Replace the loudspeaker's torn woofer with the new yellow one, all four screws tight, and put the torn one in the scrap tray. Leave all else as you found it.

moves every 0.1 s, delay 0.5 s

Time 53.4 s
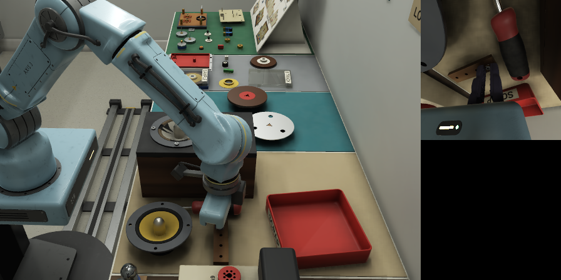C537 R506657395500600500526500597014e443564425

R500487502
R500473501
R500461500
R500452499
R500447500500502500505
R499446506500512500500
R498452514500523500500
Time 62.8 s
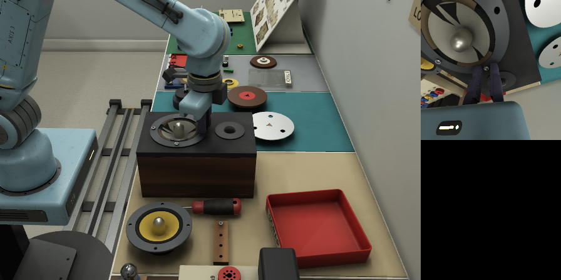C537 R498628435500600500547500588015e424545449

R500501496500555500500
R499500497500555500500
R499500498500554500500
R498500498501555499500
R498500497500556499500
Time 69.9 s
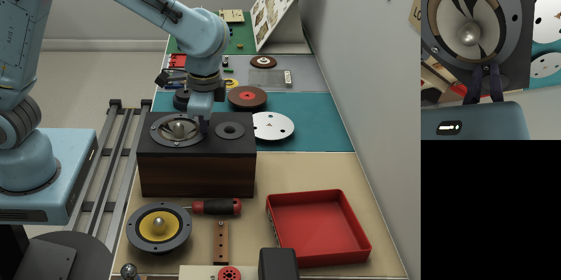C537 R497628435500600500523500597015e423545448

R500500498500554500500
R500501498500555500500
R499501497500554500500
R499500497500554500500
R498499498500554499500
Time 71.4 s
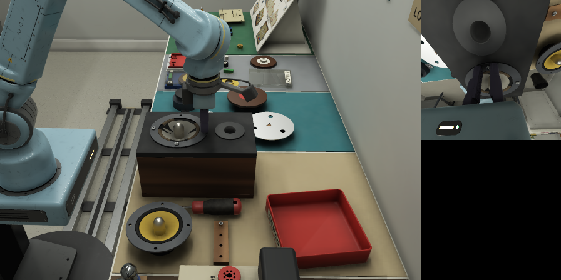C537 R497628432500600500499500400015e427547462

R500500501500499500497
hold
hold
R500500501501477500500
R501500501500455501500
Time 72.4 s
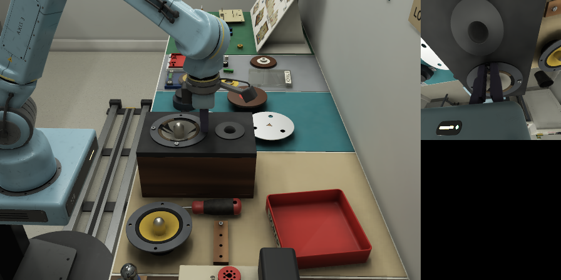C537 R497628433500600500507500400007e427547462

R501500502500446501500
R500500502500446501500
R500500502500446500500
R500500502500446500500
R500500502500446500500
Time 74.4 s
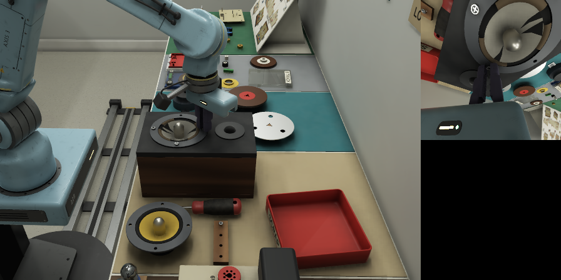C537 R496628434500600500420500560007e422545443

R501500501500472500500
R500500502501490500507
R500500502
hold
hold
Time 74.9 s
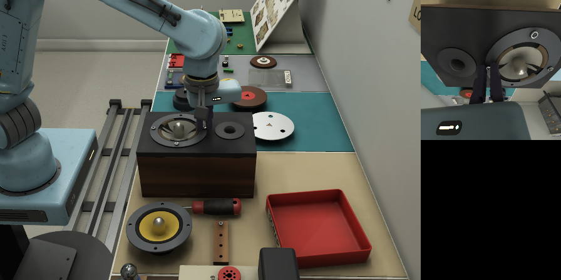C537 R496628433500600500406500467007e421546438

hold
hold
R500500501500508500500
R499500501500517500500
R498500502501531500500
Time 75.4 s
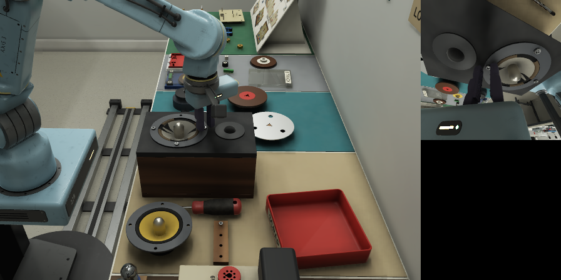C537 R496628433500600500417500444015e421546437

R499500502501545500500
R500500502500551500500
R500500503500552500500
R500500503500552500500
R501500502500552500500
R502500502500553500500
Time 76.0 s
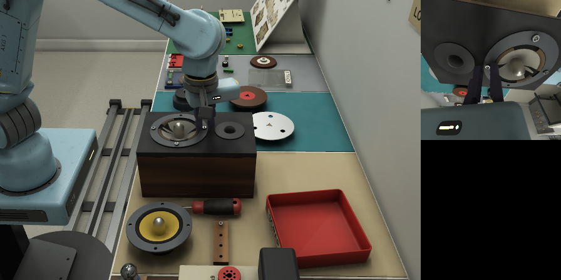C537 R495628433500600500403500475015e420546438

R502500502500552500500
R503500502500551500500
R503500501500552500500
R503500500500551500500
R503500499500552500500
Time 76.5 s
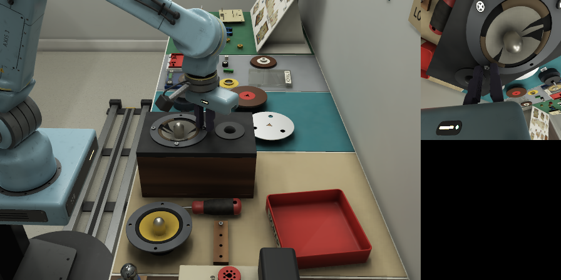C537 R496628435500600500425500566015e421545443

R503500499500554500500
R502501499500554500500
R502500498500554500500
R502500498501554500500e503501504
R502500498501554500500
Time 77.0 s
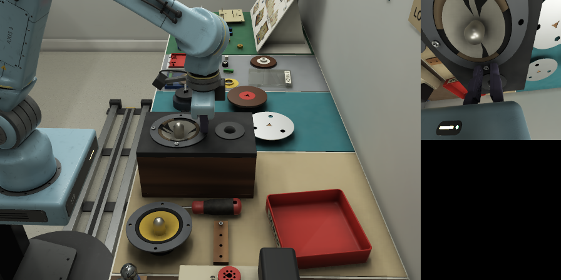C537 R497628435500600500511500599015e423545448

R501500497500554500500
R500500497500555500500
R499500497500554500500
R499501497500554500500
R499500497500554500500
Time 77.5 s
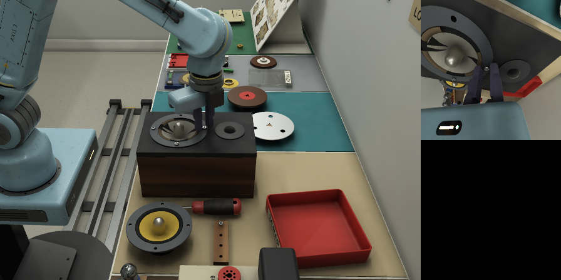C537 R498628435500600500590500543015e425546452

R498500497501555499500
R498500498500555499500
R497500499500553500500
R497500501500548500500
R498500502500538500500
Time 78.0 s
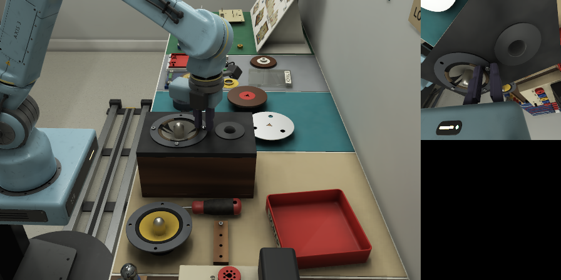C537 R498628433500600500585500447015e426546456

R499500502500521500500
R500500501500505500492
hold
hold
R500500501501500500497
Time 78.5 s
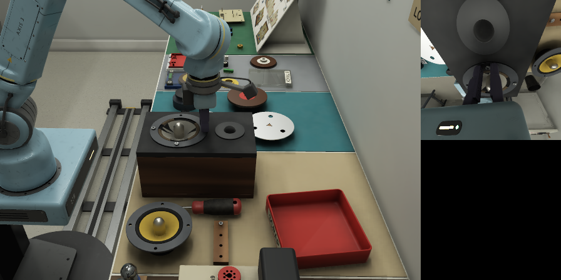C537 R497628432500600500505500400015e427547462

hold
hold
hold
hold
R501500501500477500500
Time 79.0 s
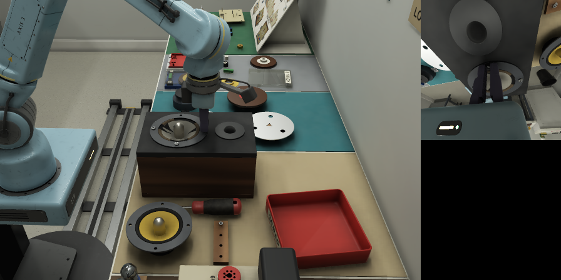C537 R497628433500600500495500400007e427547463

R501500501500455500500
R502500501500446500500
R502500502500445500500
R501500502500445500500
R501500502500446500500
R501500502500445500500
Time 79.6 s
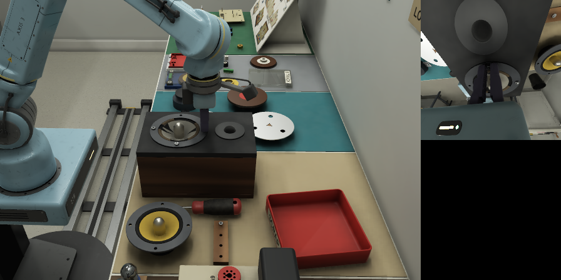C537 R497628433500600500516500401007e427547462

R501500503500445500500
R500500503500445500500
R500500503499446500500
R500500503499447500500
R500500502500446501500
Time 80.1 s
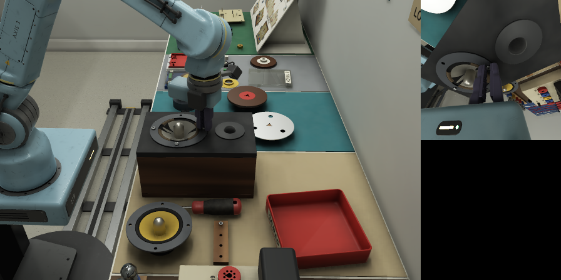C537 R498628433500600500592500462007e426546457

R499500502500445501500
R499500502500446500500
R499500502500445500500
R499500502500446500500
R499500501500447499500
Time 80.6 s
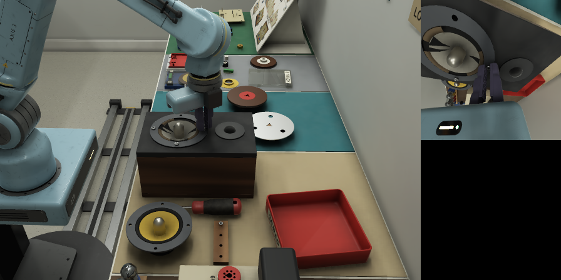C537 R497627434500600500581500558007e424546452

R499500501500448499500
R499500501500448500500
R499500500500448500500
R499500500500448500500
R500500500500448500500
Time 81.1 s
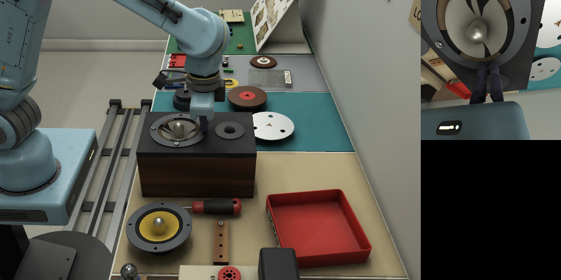C537 R497627434499600500494500600007e423545448

R500500500500448500500
R500500500500448500500
R500500500501447500500
R501500500501449500500
R501500500500454500500
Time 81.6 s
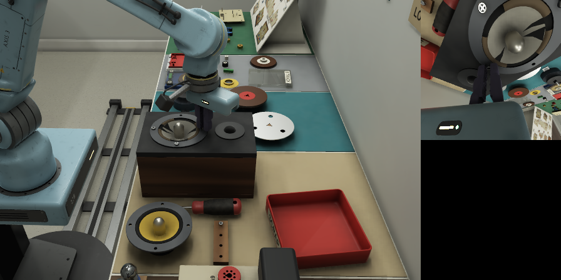C537 R496627434500600499414500551007e422545443

R501500501500471500500
R500500501501490500507
hold
hold
hold
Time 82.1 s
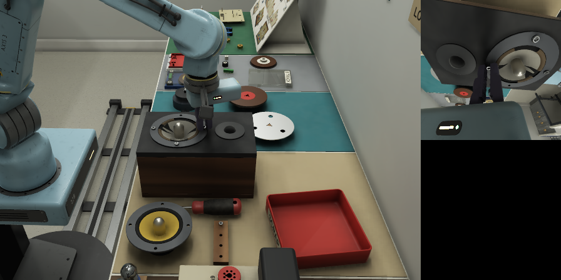C537 R496627433500600499409500459007e421546439

hold
hold
R500500501500507500500
R499500501500516500500
R498500502500532500500
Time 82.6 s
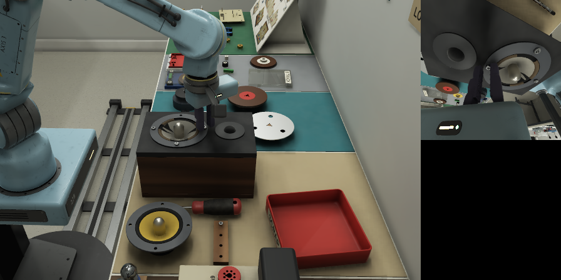C537 R496627433500600500417500444014e421546437

R499500502501546500500
R500500502501552500500
R500500502500551500500
R500500503500551500500
R501500503500552500500
R502500502500552500500
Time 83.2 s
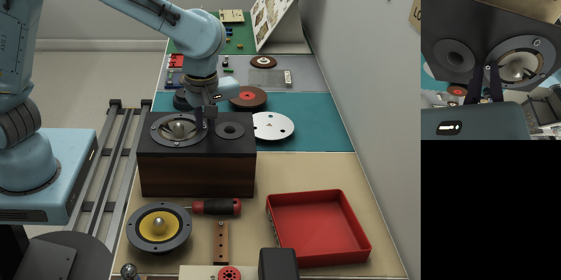C537 R495627433500600500406500466014e420545439

R502500502500552500500e502500505
R503500501500551500500
R503500500500551500500
R503500501500552500500
R503500500500552500500
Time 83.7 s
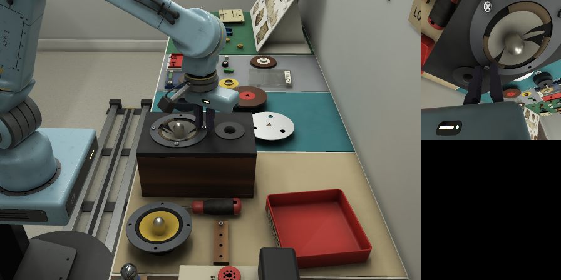C537 R495627435500600501419500558014e421545444

R503501499500553500500
R503501499500554500500
R502500499501554500500
R502500498501555500500
R501500497500554500500
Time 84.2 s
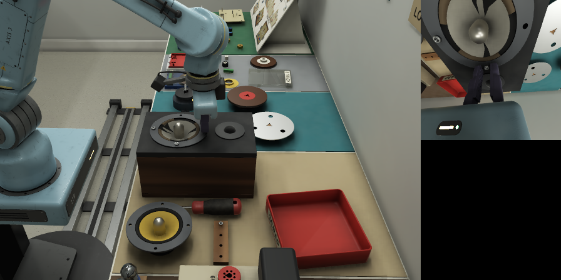C537 R497627435500600500502500600014e423545447

R501500497500554500500
R500500497500554500500
R500500497500553500500
R499500497501554500500
R498500497501555500500
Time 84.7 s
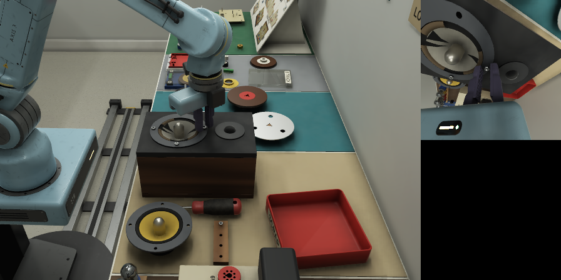C537 R498628435500600500586500551014e425546452

R498500497500554500500
R498500498500554500500
R498500499500553499500
R497500501500549499500
R498500502500538500500
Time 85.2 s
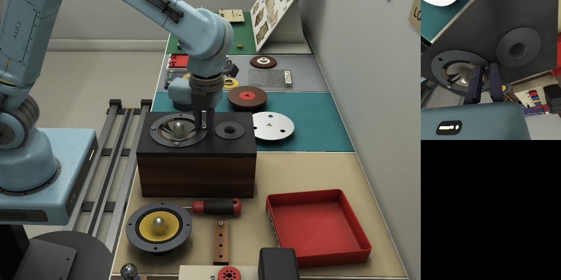C537 R498628433500600500589500455014e426546456

R499500501500520500500e499500501
R499500501500506500492
hold
hold
hold
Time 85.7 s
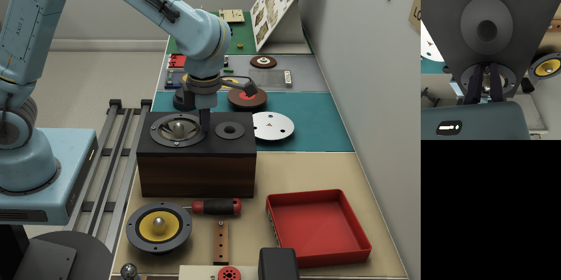C537 R497627432500600500512500401014e427547462

hold
R500500501500499500497
hold
hold
R501500501500478500500
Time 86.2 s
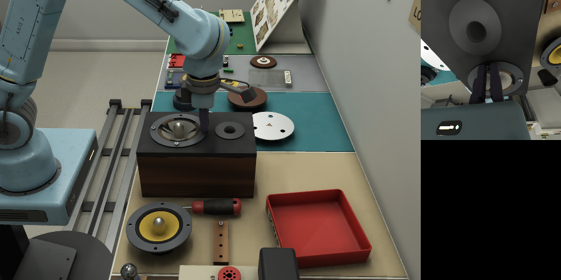C537 R497627433500600500494500400008e427547462

R502500501500455501500
R502500501500446501500
R502500502500446500500
R502500502500445500500
R501500502500445500500
